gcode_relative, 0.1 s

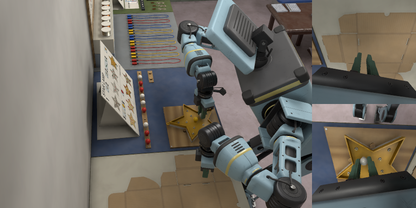R 330 -51 46, 1 0 -100, -36 93 0, 21. L 361 338 112, -1 0 -100, 13 99 0, 16. Base. Camera 569 1186 1222, -1 -74 -67, -100 0 1

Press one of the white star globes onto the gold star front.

T1 G91 G1 X0.0 Y0.0 Z0.0 A0.0 B0.0 C0.0 S35.7
